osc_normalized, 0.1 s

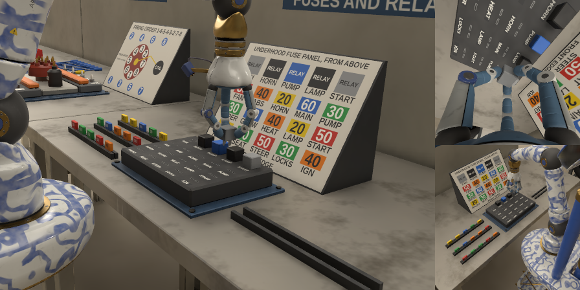R 472 -108 1001, 0 -1 -100, 100 -1 0, 26, tips 0 -20 146, 19 10 146, -20 11 146. Base. Camera -113 -846 1258, 58 76 -29, 80 -60 3

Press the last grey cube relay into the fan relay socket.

[0.030, 0.151, 0.003, 0.000, 0.000, 0.000, 0.83, 0.000, 0.000, 0.000, 0.000, 0.000, 0.000, 0.000, 0.000, 0.000, 0.000, 0.000, 0.000]
